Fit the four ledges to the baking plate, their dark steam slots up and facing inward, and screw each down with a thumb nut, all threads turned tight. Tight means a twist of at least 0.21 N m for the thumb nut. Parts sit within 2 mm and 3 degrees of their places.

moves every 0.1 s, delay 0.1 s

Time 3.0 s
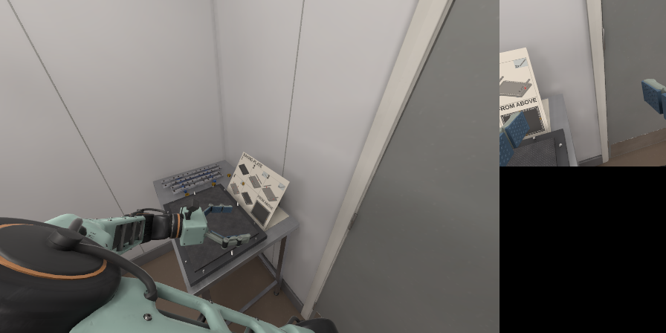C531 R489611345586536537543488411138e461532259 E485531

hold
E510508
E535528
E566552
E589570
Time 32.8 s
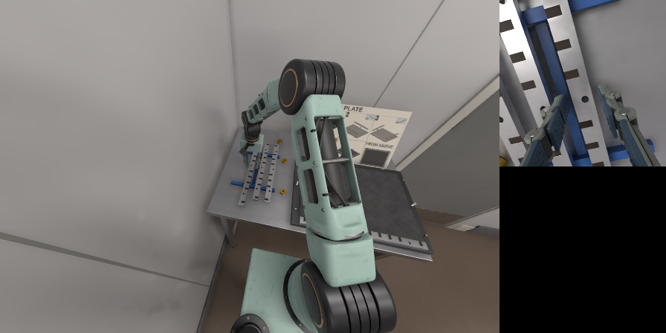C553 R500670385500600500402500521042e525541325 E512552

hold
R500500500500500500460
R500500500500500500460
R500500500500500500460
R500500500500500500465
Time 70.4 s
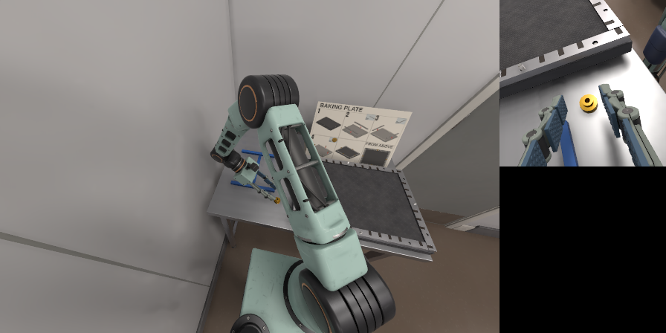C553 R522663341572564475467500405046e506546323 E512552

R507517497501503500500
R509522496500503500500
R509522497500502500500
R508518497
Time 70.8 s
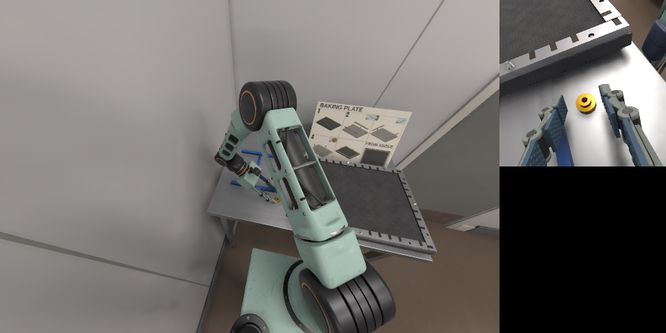C553 R524670339572564472464500407046e506549325 E512552

R505512498
R502506499
hold
hold
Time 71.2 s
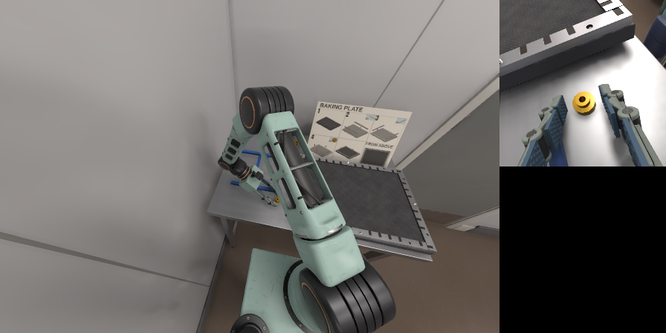C553 R526675339572564472463500407046e506553327 E512552

hold
R500500500500500500460
R500500500500500500460
R500500500500500500460
R500500500500500500466
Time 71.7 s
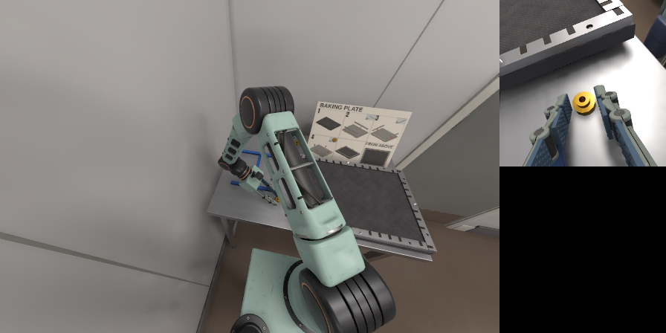C553 R526675339571564472463501407029e506553327 E512552

hold
hold
R500494500
R500483500500500501500
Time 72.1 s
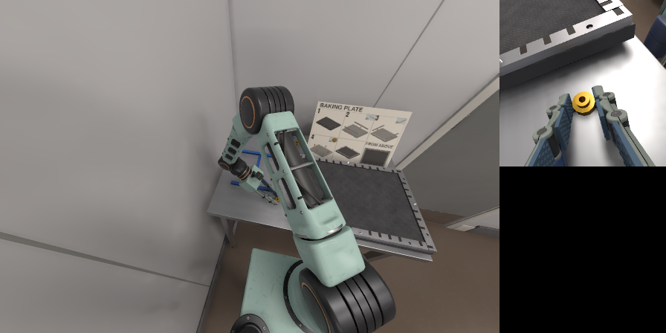C553 R526674339572564472463501407029e506552326 E512552

R501473499501500504500
R502468499503501509500
R506467499506501514500
R513468499507501518500
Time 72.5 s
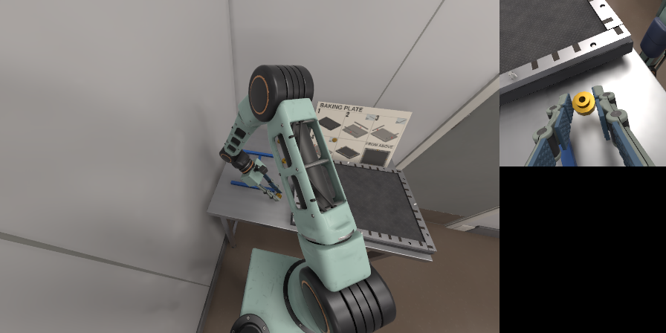C553 R528661339562574476463501407029e515535318 E512552

R521474499507501520500
R528483500507501522500
R531491500508500523500
R531496500508500522500
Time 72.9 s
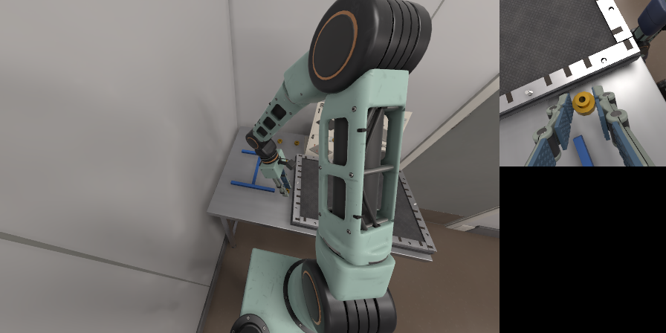C553 R537653338539591484463500407029e530520306 E512552

R530498500508500522500
R530499500508501522500
R531499500509501522500e543493473
R531500500509500522500e545499476
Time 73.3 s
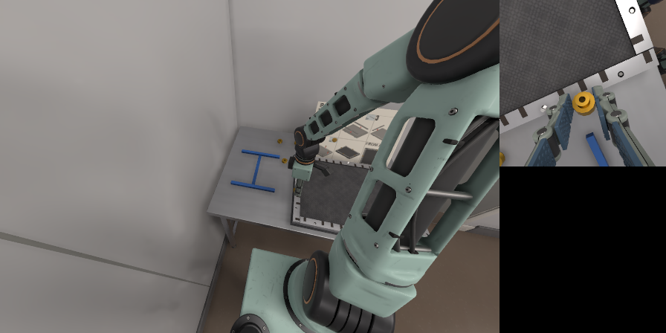C553 R552652338503600499462500408029e553511289 E512552

R531501501509500522500e550505479
R533501501509500523500e557513479
R534501501509500523500
R534502501509500522500
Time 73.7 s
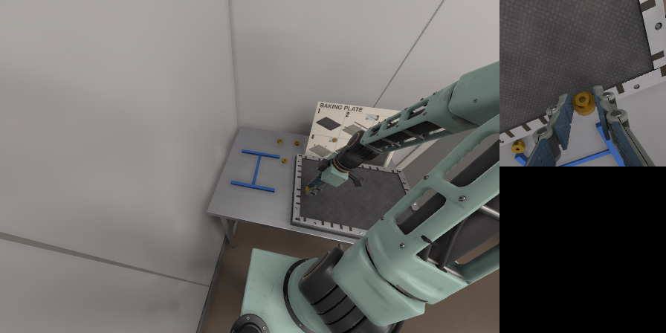C553 R566653339471595512462500408029e577515279 E512552

R537503501509500522500
R538504502509500521500
R530508501507500516500
R517514500505500510500
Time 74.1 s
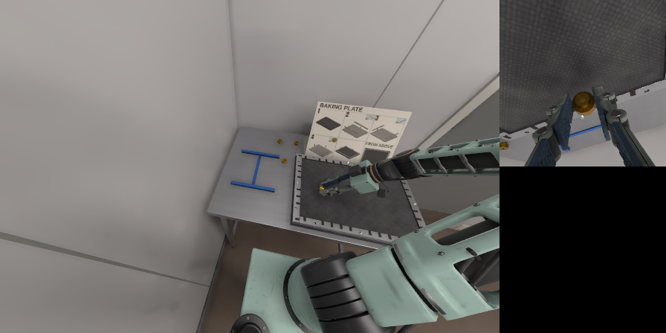C553 R580654339446581522462500408029e597528271 E512552

R505514500502500505500
R501508500
hold
hold
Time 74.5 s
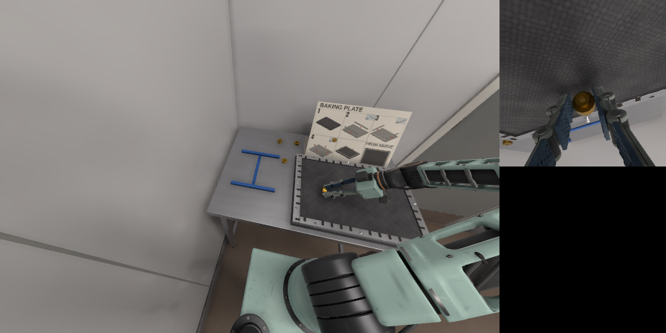C553 R583658339441577524462500407029e607538268 E512552

hold
R500504500
R500507500
R500507500
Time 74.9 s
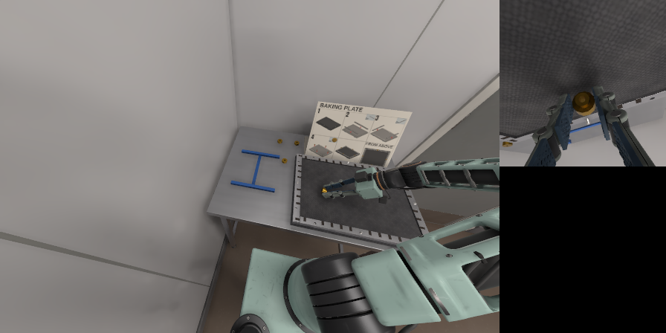C553 R583660339441577524462500407029e608539268 E512552

R500505500
R500504500
R500503500
hold
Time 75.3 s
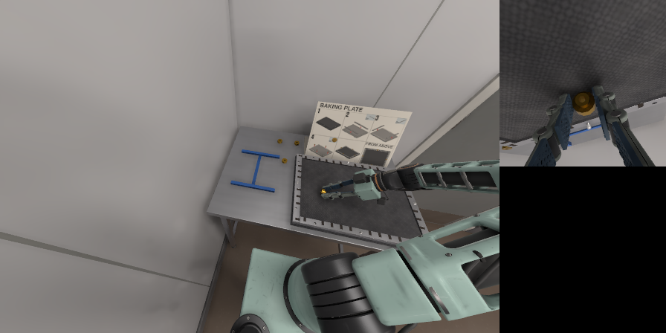C553 R583662339441577524462500407029e608540269 E512552

hold
R500502500500500500517
hold
hold
hold
